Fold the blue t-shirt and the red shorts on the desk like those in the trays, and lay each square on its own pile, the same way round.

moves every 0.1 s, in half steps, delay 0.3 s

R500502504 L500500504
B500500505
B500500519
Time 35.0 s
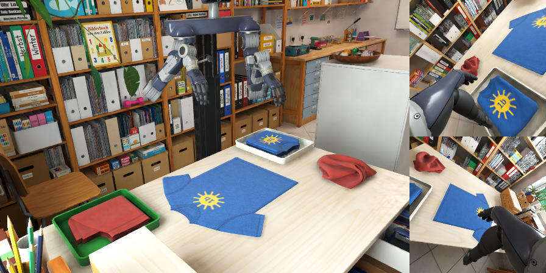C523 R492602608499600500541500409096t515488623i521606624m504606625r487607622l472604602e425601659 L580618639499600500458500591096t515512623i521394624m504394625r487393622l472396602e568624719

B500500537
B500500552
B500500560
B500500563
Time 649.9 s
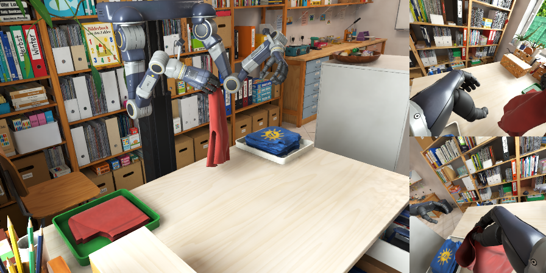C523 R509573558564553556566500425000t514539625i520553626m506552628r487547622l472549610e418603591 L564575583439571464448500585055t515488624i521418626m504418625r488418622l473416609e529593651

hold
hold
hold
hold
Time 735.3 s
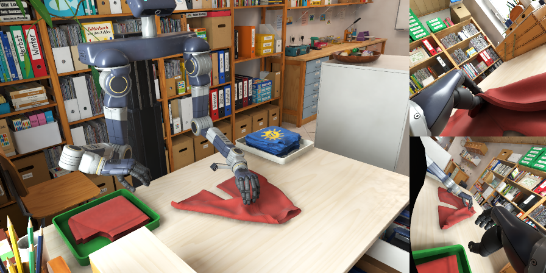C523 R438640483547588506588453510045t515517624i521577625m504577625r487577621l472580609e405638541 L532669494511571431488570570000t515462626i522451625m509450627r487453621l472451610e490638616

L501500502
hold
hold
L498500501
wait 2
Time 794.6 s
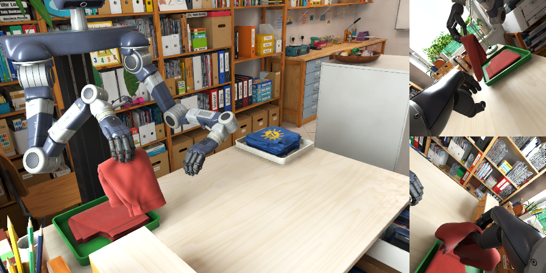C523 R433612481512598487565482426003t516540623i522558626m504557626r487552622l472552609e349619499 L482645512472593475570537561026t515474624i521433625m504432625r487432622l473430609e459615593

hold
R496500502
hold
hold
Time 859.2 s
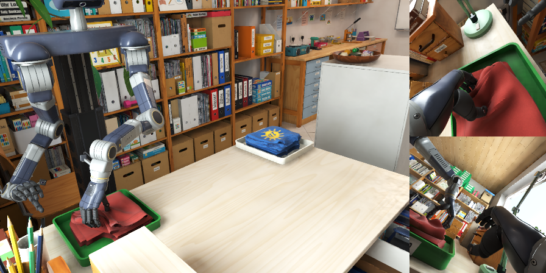C523 R348655483572533439525406478055t515512624i521581625m504582626r487582622l473584609e323615572 L402665475515596522555473579050t515486624i521421625m504421625r487421622l472420610e436608558

L499500503
L499500503
L498500505
L498500505498500501500
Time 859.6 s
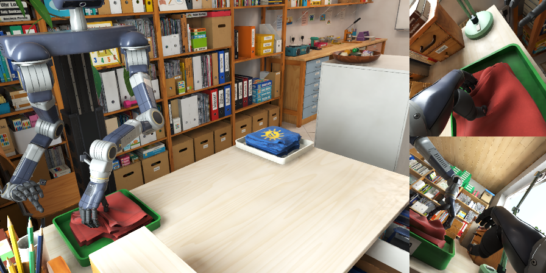C523 R348655483572533439525406478055t515512624i521581625m504582626r487582622l473584609e323615572 L401665474514597521555475580048t515485624i521422625m504422625r488421621l473419610e436608558

hold
L501500506
L501498506
L497488504
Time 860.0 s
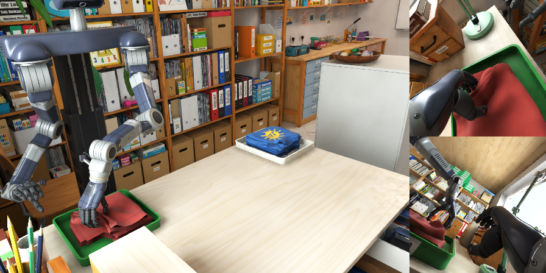C523 R348655483572533439525406478055t515512624i521581625m504582626r487582622l473584609e323615572 L401665474514597520555476580048t515485624i521422625m504422625r488421621l473419610e435608558

L496476500498498501500
L495464498495498503500
L499456498495496503500
L503454501495496503500
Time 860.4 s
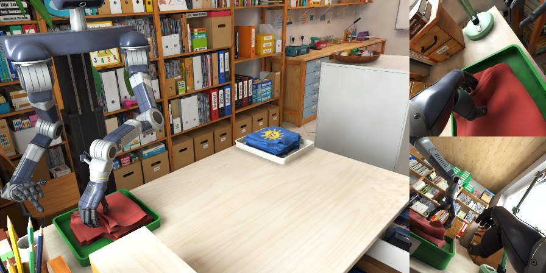C523 R348655483572533439525406478055t515512624i521581625m504582626r487582622l473584609e323615572 L401664474514597520555476580048t515485624i521422625m504422625r488421621l473419610e436608558

L505454502495496503500
L507456505495496503500e518484491
L510456506495496503500
L513462507495496503500
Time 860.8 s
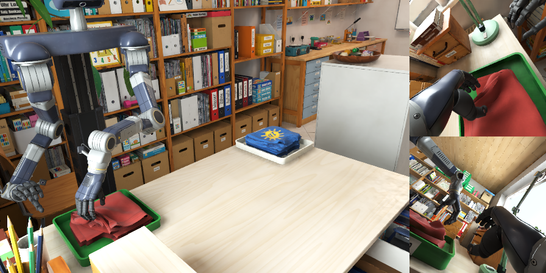C523 R348655483572533439525406478055t515512624i521581625m504582626r487582622l473584609e323615572 L400656472511598517553480582048t515485624i521422625m504422625r488421621l473419610e437608558

L511472508496496502500
L506486508
hold
hold
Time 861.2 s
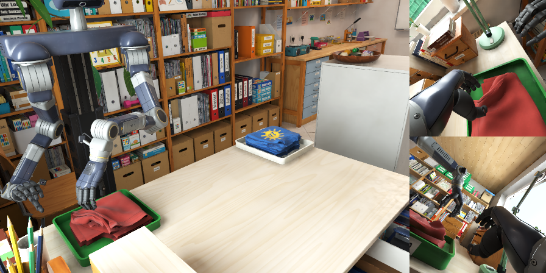C523 R348655483572533439525406478055t515512624i521581625m504582626r487582622l473584609e323615572 L402645472508599513551485585048t515485624i521422625m504422625r488421621l473419610e440607559

hold
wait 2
L497500504
hold
hold
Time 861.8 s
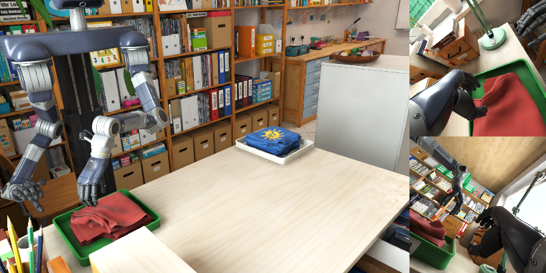C523 R348655483572533439525406478055t515512624i521581625m504582626r487582622l473584609e323615572 L403643473507599512550486585048t515485624i521422625m504422625r488421621l473419610e441607560

hold
R499500503 L498500505
Re502512499 L498498505e504496486
Re501520506 Le507504483
Re502524508 Le507510483
Re503526510 L500500504500500500500e506512481
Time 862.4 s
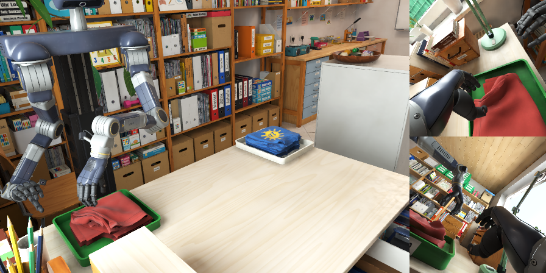C523 R348654483572533439525406478055t515512624i521581625m504582626r487582622l473584609e323615572 L403643473507599512550486585048t515485624i521422625m504422625r488421621l473419610e441607559

Re501528511 Le506514481
Re500530509 Le507512480
R499502503e501526506 Le506510481
Re503522501 L500502504e503504485
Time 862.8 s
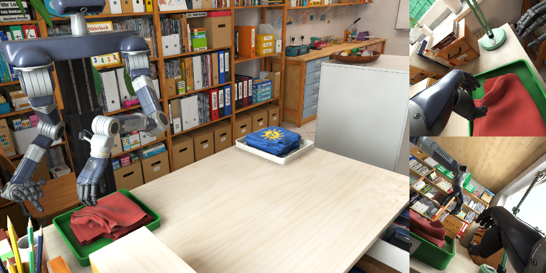C523 R348654483572534439525406478055t515512624i521581625m504582626r487582622l473584609e323619575 L403643473507599512550486585048t515485624i521422625m504422625r488421621l473419610e441611558

R499504503 Le503498489
hold
R499502503
hold
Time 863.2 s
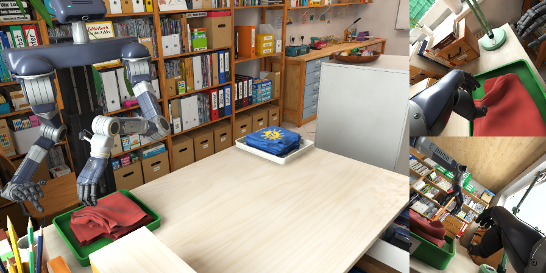C523 R348654482571534439525406478055t515512624i521581625m504582626r487582622l473584609e323623578 L403643473507599512550486585048t515485624i521422625m504422625r488421621l473419610e442616556

hold
L499502503498496501500
L498502501496492500500
L497502499496488500500
L496502497494486501500
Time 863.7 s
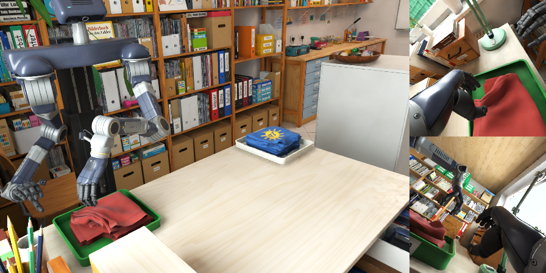C523 R348654483572533439525406478055t515512624i521581625m504582626r487582622l473584609e323623579 L403643473507599512550486585048t515485624i521422625m504422625r488421621l473419610e442616556

L497502495491482500500
L499504494490478498500
L496504493489476497500
L496504493489474497500
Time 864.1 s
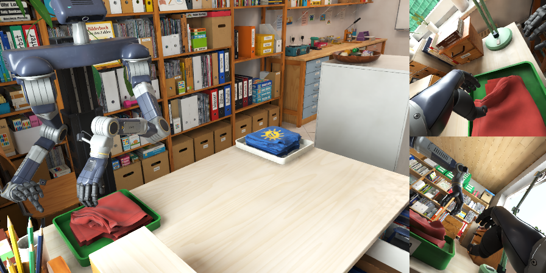C523 R348654483572533439525406478055t515512624i521581625m504582626r487582622l473584609e323623579 L402643471506599509543489590048t515485624i521422625m504422625r488421621l473419610e441617557

L498506492489474497500
L500506491486476496500
L499504489486476496500
L498506492488476495500
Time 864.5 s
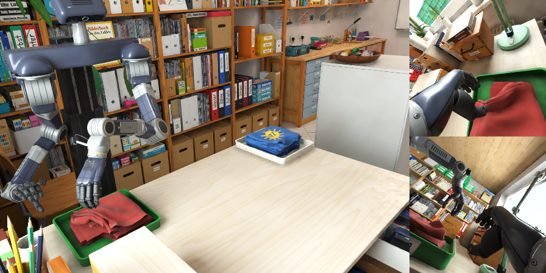C523 R348654483572533439525406478055t515512624i521581625m504582626r487582622l473584609e323623579 L402644469506600503528495596048t515485624i521422625m504422625r488421621l473419610e439619558

L498508492489476492500
L499506489489476492500
L501506488487476493500
L502508490488476490500
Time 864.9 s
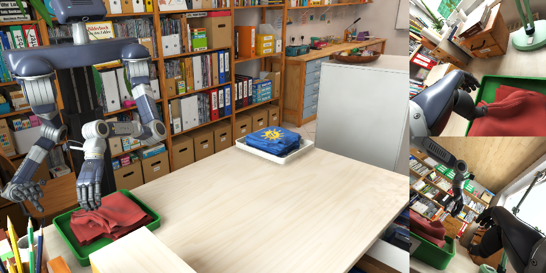C523 R348654483572533439525406478055t515512624i521581625m504582626r487582622l473584609e323623579 L402645465509599495507505600048t515485624i521422625m504422625r488421621l473419610e437621559

L500508491488476490500
L501508488490478490500
L501510488489478488500
L502510487489478488500
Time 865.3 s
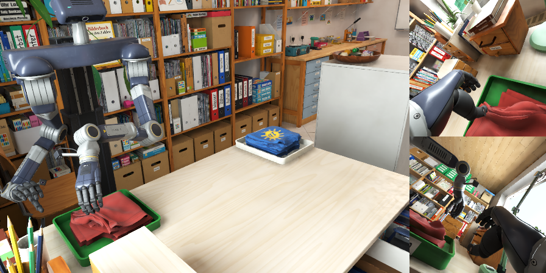C523 R348655482572533439525406478055t515512624i521581625m504582626r487582622l473584609e323623579 L403646462515598489491512599048t515485624i521422625m504422625r488421621l473419610e433621558

L502510487491478487500
L502510487491478487500
L502510487490478485500
L503510489490478485500
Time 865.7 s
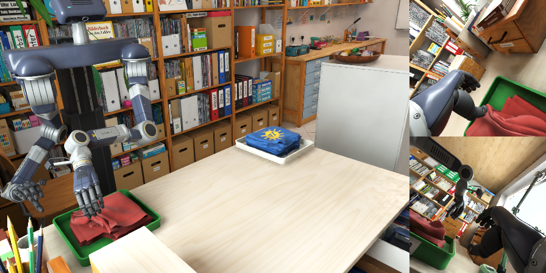C523 R348655483572533439525406478055t515512624i521581625m504582626r487582622l473584609e323623579 L403648458527595484474523594048t515485624i521422625m504422625r488421621l473419610e428620556

L504510491491480484500
L505510488491480484500
L504508491492482486500
L504506495493488488500
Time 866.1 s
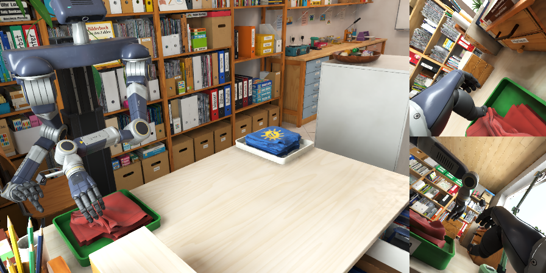C523 R348655483572533439525406478055t515512624i521581625m504582626r487582622l473584609e323623579 L405650455539590483462533586048t515485624i521422625m504422625r488421621l473419610e421616551

L504504498495492491500
L503502501496492493500
L502500504
hold
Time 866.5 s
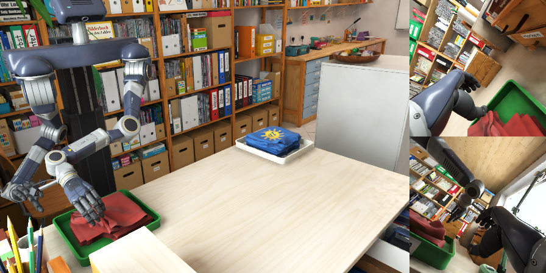C523 R348655482572533439525406478055t515512624i521581625m504582626r487582622l473584609e323623579 L406651452550585484455541580048t515485624i521422625m504422625r488421621l473419610e413611547

hold
hold
L497496511504502503500t500509500i500492500m500491500r500491500l500492499
L491490516508502507500t500517500i500483500m500483500r500484500l499485497
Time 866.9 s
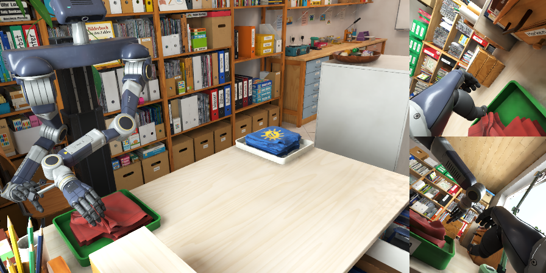C523 R348655483572533439525406478055t515512624i521581625m504582626r487582622l473584609e323623579 L406652451554583485453544577048t515485624i521422625m504422625r488421621l473419610e410609546

L485486522513502511500t500522500i500480501m500478500r500477500l499481494
L480482527515502515500t500519499i500481499m500481500l500486494
L478484530518502517500l500492496
L478486530520504516500r500495500
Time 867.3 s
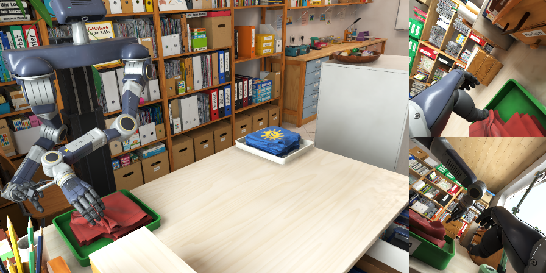C523 R348655483572533439525406478055t515512624i521581625m504582626r487582622l473584609e323623579 L405651453551585488453539579073t515497625i521409626m504409626r488409622l472407608e411610546

L479490529520504516500
L481496528520504516500
L483500527522504515500
L483500527522504515500
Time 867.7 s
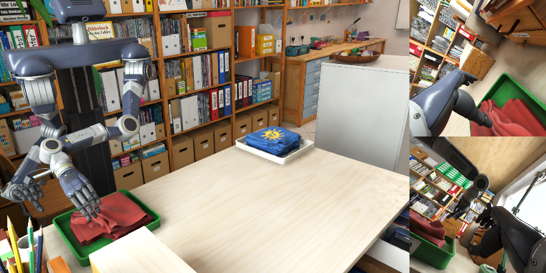C523 R348655483572533439525406478055t515512624i521581625m504582626r487582622l473584609e323623579 L400648459539592499451522584096t515512623i521396625m504394626r488394622l472396602e413610547

L484502529521504514500
L486504528521504514500
L488506529521506514500
L490508528521506514500
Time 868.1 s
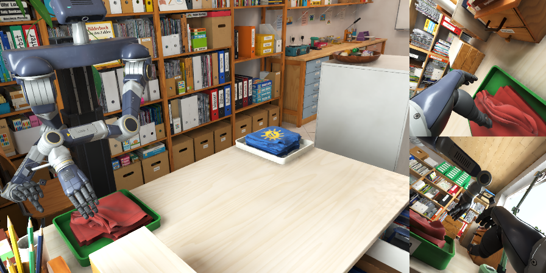C523 R348655482572533439525406478055t515512624i521581625m504582626r487582622l473584609e323623579 L395648465528595513452502588096t515512623i521396625m504394626r487393622l472396602e413610547

L495512528523504513500
L494512526520506512500
L495512521516504509500
L497510515512502505500
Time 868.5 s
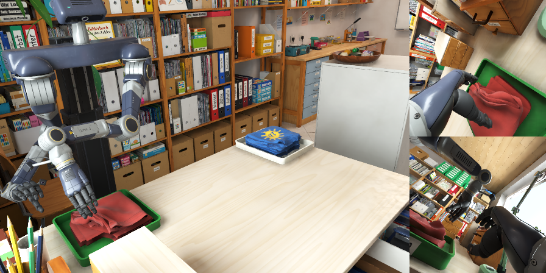C523 R348655483572533439525406478055t515512624i521581625m504582626r487582622l473584609e323623579 L392649471519594528456483588096t515512623i521396625m504394626r488393622l472396602e413610547

L498504510506502503500
L499502507e512486489
hold
hold
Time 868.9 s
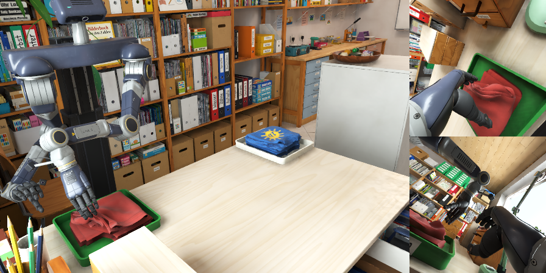C523 R348655483572533439525406478055t515512624i521581625m504582626r487582622l473584609e323623579 L391651474515591538460470587096t515512623i521396625m504394626r488393622l472396602e412610546

Lt500504499i500502501m500507500r500504500l500505503
Lt500507497m500514501r500512502l499511505
Lm499514501r498514503l496512506
Lm498511501r495514502l497512505
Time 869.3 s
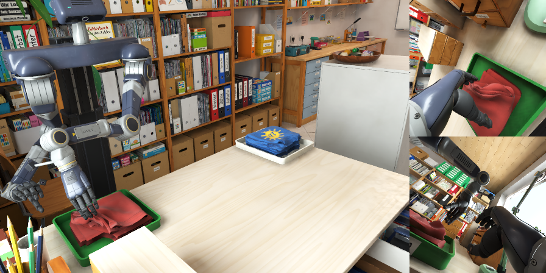C523 R348655483572533439525406478055t515512624i521581625m504582626r487582622l473584609e323623579 L391651474514591538460470587096t515512623i521396625m504394626r488393622l472396602e413609546

Lm500514499r497514501l498513504
Lm501514499r499514500l498513503
Lm501513498r501514499l499513502
Lm501513497r502513498l501513501
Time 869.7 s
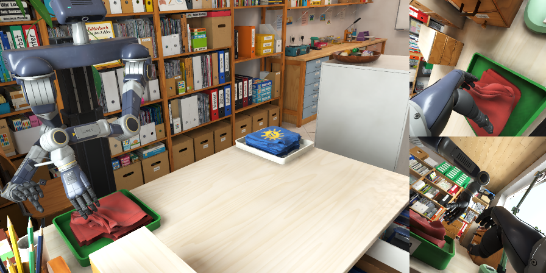C523 R348655483572533439525406478055t515512624i521581625m504582626r487582622l473584609e323623579 L391651474514591538460470587096t515519620i521398625m503411627r484410624l468411610e413609546

Lm501513496r502513498l503512500
Lt500499501m501512496r502513497l504511499
Lm500512495r502513496l504511499
Lt499500500m500511494r502512495l504511498
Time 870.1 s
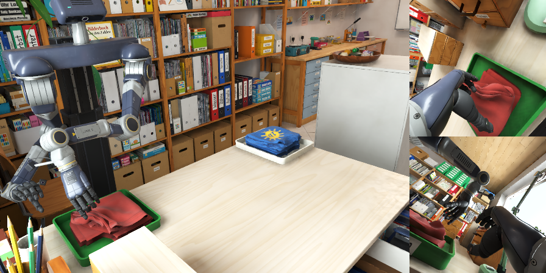C523 R348655483572533439525406478055t515512624i521581625m504582626r487582622l473584609e323623579 L391651474514591538460470587090t515518620i521398625m504429624r485428623l468429612e413609546

Lt500501500m500511494r502512495l504511497
L500504504m500510493r501511494l504510497
L502508504m500510493r501511493l504510496
L502510504m501509492r501510493l504510495
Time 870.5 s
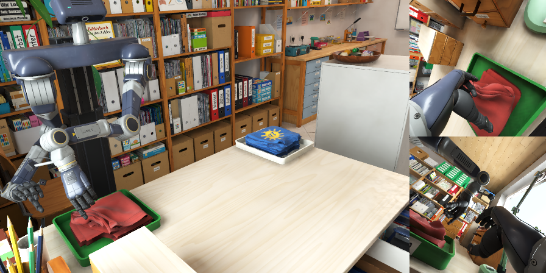C523 R348655483572533439525406478055t515512624i521581625m504582626r487582622l473584609e323623579 L391651474514591538460470587081t514518621i521398625m505445617r488445618l473443610e413609546

L501512502m500509492r501510492l504510495
L499514503m500508491r501509492l504508495
L500514504m500507491r501509491l503506496
L502514504m500507491r502508491l502503497
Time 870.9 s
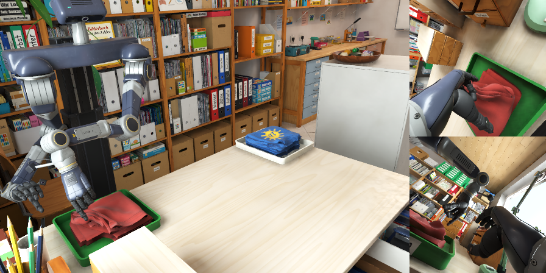C523 R348655483572533439525406478055t515512624i521581625m504582626r487582622l473584609e323623579 L391653474514591538460470587076t515519621i521398625m505458607r490459609l478457605e413609546

L502514504m500506490r501507491l502501497
L500512504m500505491r501506491l502501498
L499512503m500502493r500504493l502501497
L501510502m500500495r500502494l503501497
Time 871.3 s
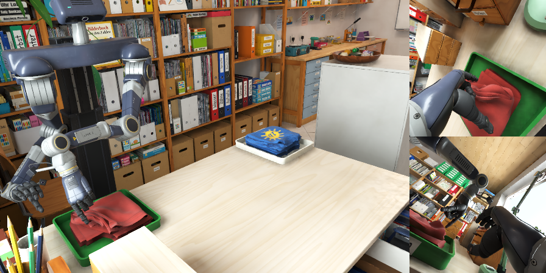C523 R348655483572533439525406478055t515512624i521581625m504582626r487582622l473584609e323623579 L391656474514591538460470587071t515519620i521398625m505467595r491470598l480465600e413610546

L502508504m500499496r500501495l503501497
Lm500499496r500500495l503501497
Lm500499496r500500495l502501497
Lm500499496r500500495l502501497
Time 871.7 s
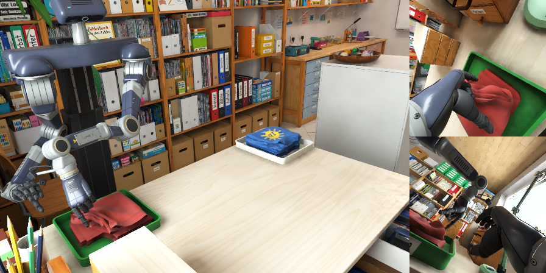C523 R348655483572533439525406478055t515512624i521581625m504582626r487582622l473584609e323623579 L391658473514591538460470587070t515519620i521398625m505470586r491474590l481467596e413610547

Lm500499496r500500496l503501497
Lm500499496r500499496l503501497
L499502507m500498496r500499496l503500497
L500504509m500498497r500499496l502500497
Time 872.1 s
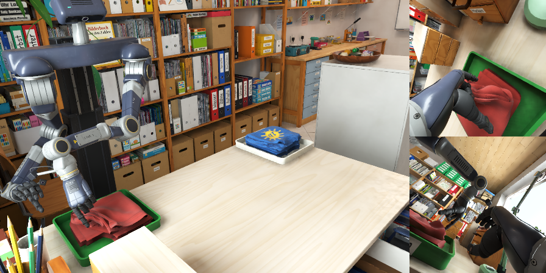C523 R348655483572533439525406478055t515512624i521581625m504582626r487582622l473584609e323623579 L392659473514591538460470587070t515519620i521398625m505469580r491474583l481469592e413610547

L502504512m500498497r500499496l502500497
L503506514m500498497r500499496l502501496
L501506515m500498497r500499496l503500496
L501506515r500499496l502500496
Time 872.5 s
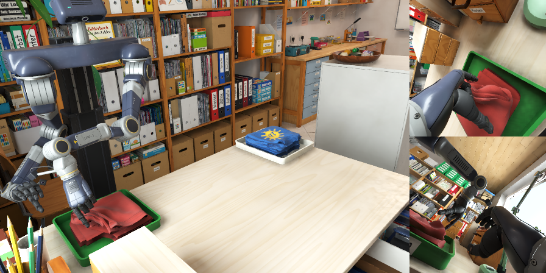C523 R348655483572533439525406478055t515512624i521581625m504582626r487582622l473584609e323623579 L392659474514591538460470587072t515519620i521398625m505467576r492473578l481470588e413611547

L504504516r499498497l502500496
L504504516r499498497l502500496
L504504516r499498497l502500496
L502504517r500498497l502500496
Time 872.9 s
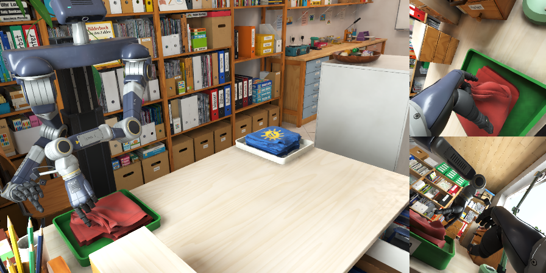C523 R348655483572533439525406478055t515512624i521581625m504582626r487582622l473584609e323623579 L392660476514591538460470587073t515519620i521398625m505464572r492471573l482470583e414613549

L503504519r500498497l502500496
L503504519l502500496
L504504516l502500496
L502506512l501499496
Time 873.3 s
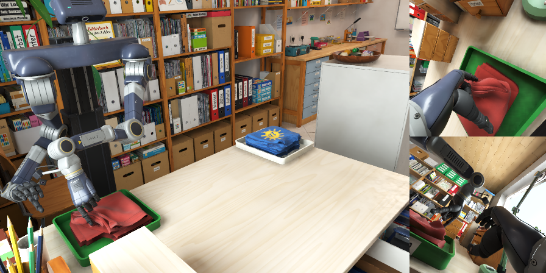C523 R348655483572533439525406478055t515512624i521581625m504582626r487582622l473584609e323623579 L393661479514591538460470587073t515519620i521398625m505464572r491468568l482471579e415615551

L501506511
L500508509l501499497
L501510506l501499496
L500508504
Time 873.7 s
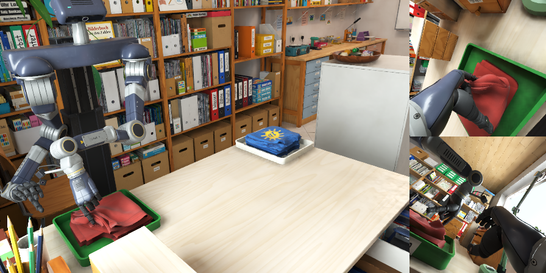C523 R348654483572533439525406478055t515512624i521581625m504582626r487582622l473584609e323623579 L393662482514591538460470587073t515519620i521398625m505464572r491467567l482470574e417618552

Ll501499496
L500502504l501499496
hold
Ll501499497
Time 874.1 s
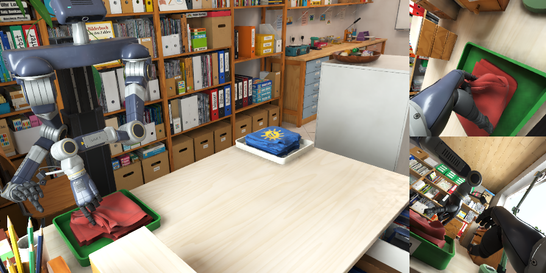C523 R348655483572533439525406478055t515512624i521581625m504582626r487582622l473584609e323623579 L393664482514591538460470587073t515519620i521398625m505464572r491467567l481469569e417618553

Ll501498497
L500502504l501498497
L500504504l501498497
L500506504
Ll501499498
L500504504
hold
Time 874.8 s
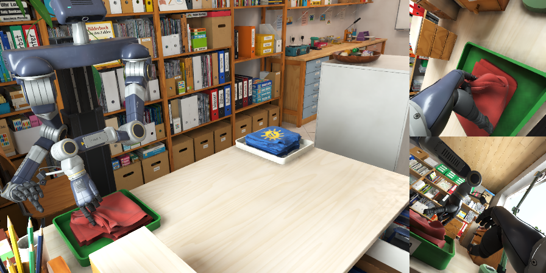C523 R348655483572533439525406478055t515512624i521581625m504582626r487582622l473584609e323623579 L393664482514591538460470587073t515519620i521398625m505464572r491467567l481467563e417618553

hold
L501504502
L502504499
L502504499
L501504497
L502504495
L502502495
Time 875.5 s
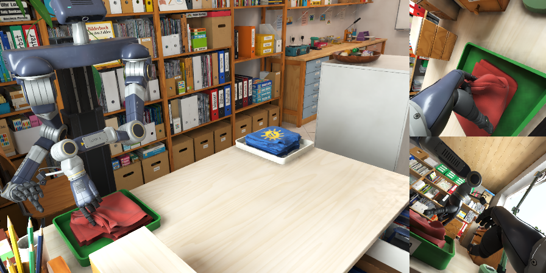C523 R348654483572533439525406478055t515512624i521581625m504582626r487582622l473584609e323623579 L393664481514592538460471587072t515519620i520400626m505464572r491467567l481466562e417618553

L499502494
L499504494i501497499
L500502496
L500502496
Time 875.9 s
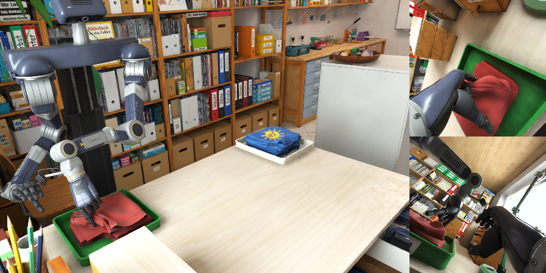C523 R348655483572533439525406478055t515512624i521581625m504582626r487582622l473584609e323623579 L394664480514591538460470587071t515519620i520401626m505464572r491467567l481466562e416617552

L498502496
L499504498i501496499
L500504500
Li502496499
